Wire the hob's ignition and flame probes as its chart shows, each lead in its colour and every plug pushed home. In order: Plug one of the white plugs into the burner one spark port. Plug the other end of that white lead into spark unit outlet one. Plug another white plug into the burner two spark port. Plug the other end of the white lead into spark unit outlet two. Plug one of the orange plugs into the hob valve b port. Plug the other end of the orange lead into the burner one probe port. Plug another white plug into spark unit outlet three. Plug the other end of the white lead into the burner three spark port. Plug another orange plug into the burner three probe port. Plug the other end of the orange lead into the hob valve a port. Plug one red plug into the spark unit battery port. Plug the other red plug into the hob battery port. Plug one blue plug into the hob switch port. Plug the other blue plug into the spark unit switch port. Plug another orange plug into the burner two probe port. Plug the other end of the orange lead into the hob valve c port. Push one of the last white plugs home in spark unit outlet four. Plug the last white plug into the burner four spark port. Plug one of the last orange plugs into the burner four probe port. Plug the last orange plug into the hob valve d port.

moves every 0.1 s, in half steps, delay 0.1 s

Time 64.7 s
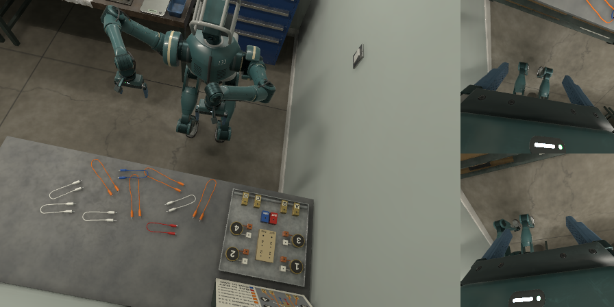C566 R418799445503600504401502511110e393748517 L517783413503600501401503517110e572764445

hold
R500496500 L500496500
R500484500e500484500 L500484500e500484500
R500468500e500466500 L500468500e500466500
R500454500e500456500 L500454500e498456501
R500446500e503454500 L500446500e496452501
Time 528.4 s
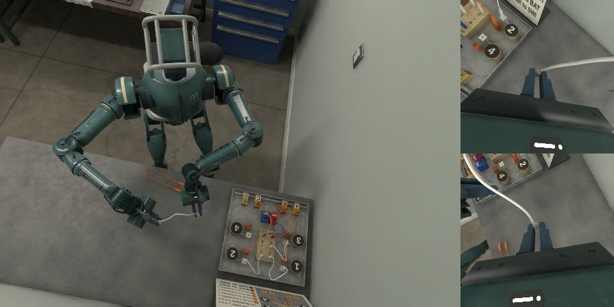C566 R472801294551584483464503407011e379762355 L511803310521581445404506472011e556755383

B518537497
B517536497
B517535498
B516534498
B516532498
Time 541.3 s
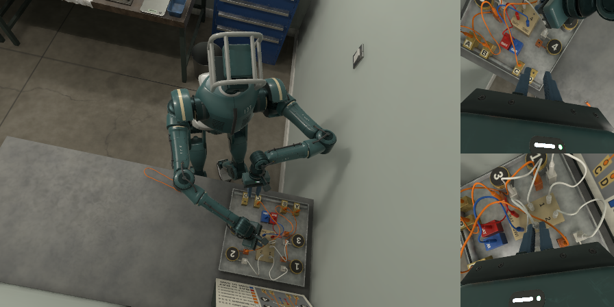C566 R585839283552584484467502406011e488779337 L569801335510592463401506487027e631754381

R513524497
R504520499
hold
hold
hold
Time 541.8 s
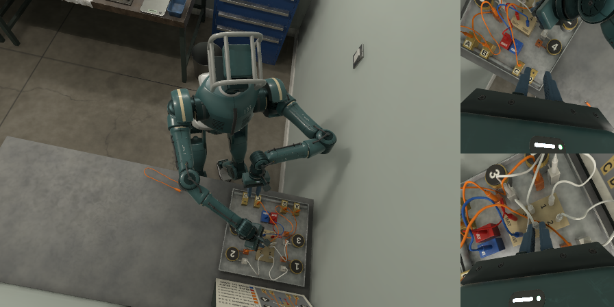C566 R587843282552584484467502406011e493783339 L569801335510592463401506487027e631754381

R500504500
R502506499
hold
R500502500
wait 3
R500506500
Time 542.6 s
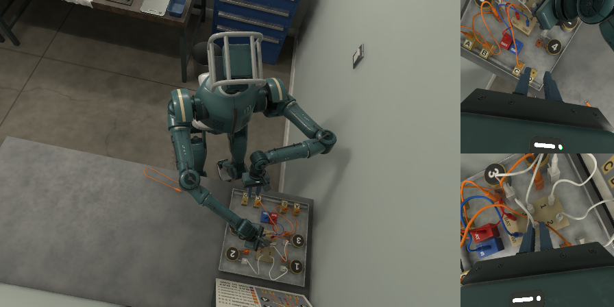C566 R587844282552584484467502406011e494783339 L569801335510592463401506487027e631754381

R500512500
R503514500
R502514499
R500514500
R500514500
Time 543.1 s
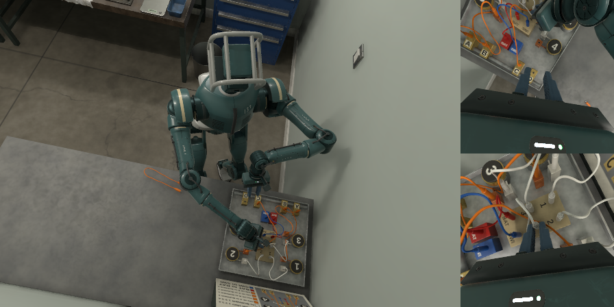C566 R587847282552584484467502406011e494785339 L569801335510592463401506487027e631754381

R500514500
R500516500
R500518500
R500520500
R500522500
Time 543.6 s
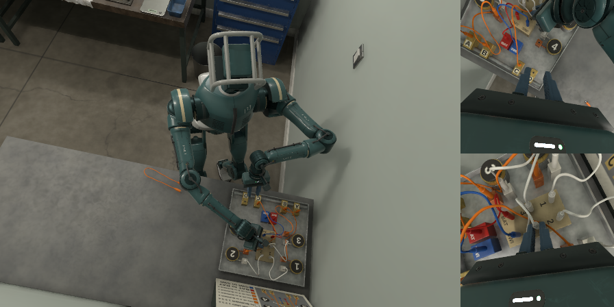C566 R587848282553583483467502406011e494786339 L569801335510592463401506487027e631754381

hold
R500518500
R500520500
R500522500
hold
R500524500
hold
hold
R500526500
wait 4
R500524500
hold
hold
R500516500
R500508500
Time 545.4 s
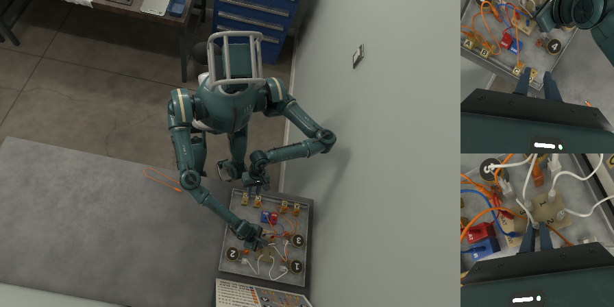C566 R587849282553583483467502406011e494786340 L569801335510592463401506487027e631754381

R501506502
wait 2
R501502502
R501500502
R501498502
hold
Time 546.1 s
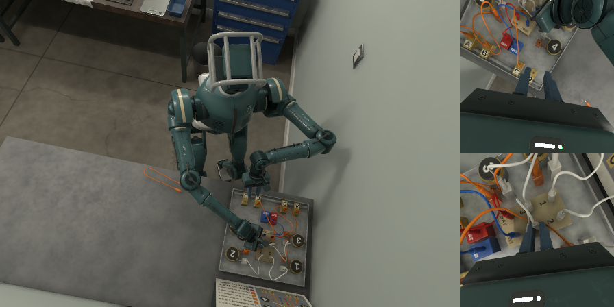C566 R587849282552584483467502406011e495786339 L569801334510592463401506487027e631754381

hold
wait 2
R501500502500500500514
R500500500500500500511
hold
hold
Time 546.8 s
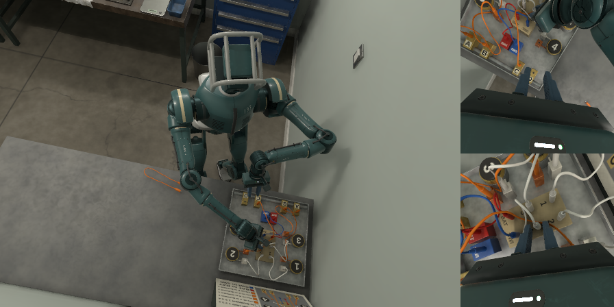C566 R587848282552584483467502406021e495786340 L569801335510592463401506487027e631754381

hold
hold
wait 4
R497494503
R493486504
R485476505
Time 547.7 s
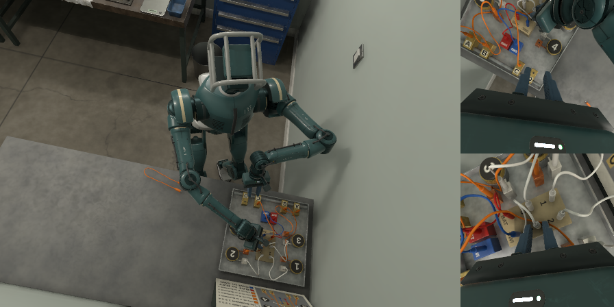C566 R587848282552584484467502406021e494786339 L569801334510592463401506487027e631754381

R481468509
R474460509
R469456510
R465456512
R462456511501502502505
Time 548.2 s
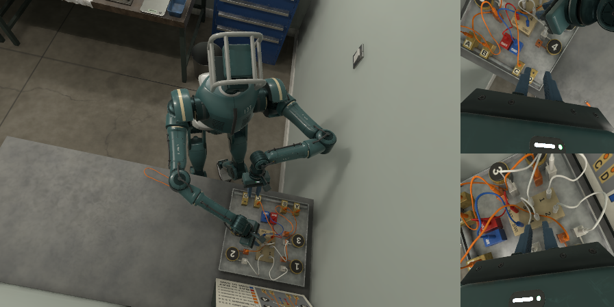C566 R580837285552584483467502406022e484780336 L569801334510592463401505487027e631754381

R461458510503504503500e456466495
R461460510503506503500
R464466507503506503500
R467472505503506503500
R476480502503504503500
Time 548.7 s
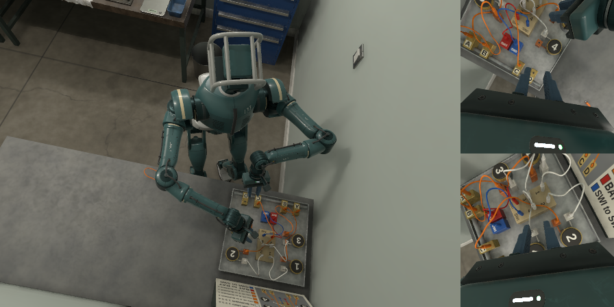C566 R569827287549585482462502407026e472772335 L569801335510592463401506487027e631754381

R484486503501504502500
R493492501500502500503
R497498500
R500500500501500502495
hold
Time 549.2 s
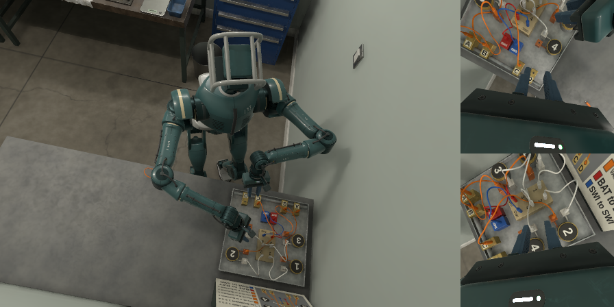C566 R566824287548586482460503408029e468770336 L569801335510592463401506487027e631754381

hold
hold
hold
R490498501500504503500
R477494504501508504500
R462490509502514506500
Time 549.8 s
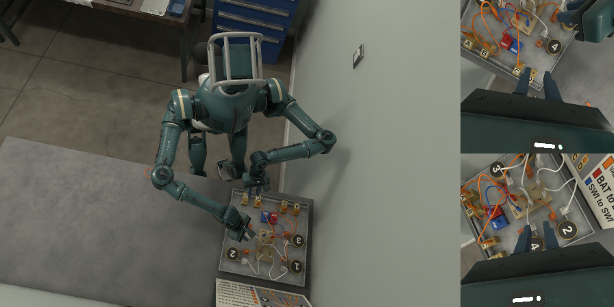C566 R565824288546587481458502409025e468770336 L569801334510592463401506487027e631754381

R452488512505520509504
R440484512508524512500e468466506
R432482516509528513500
R431482518509528513497
R432484519512528514500
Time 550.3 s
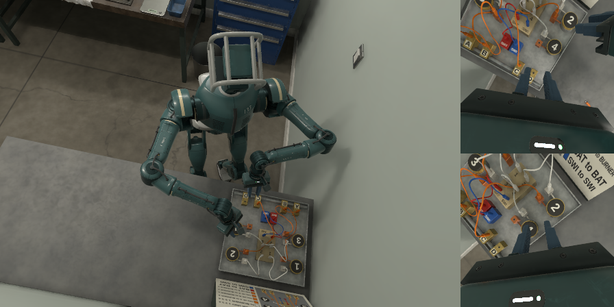C566 R548820291533592477439502421028e459763337 L569801335510592463401506487027e631754381

R433486521513530512500
R436488521513530512500
R440490520512530511500
R445492519512528511500
R446492520513528510504e481482511
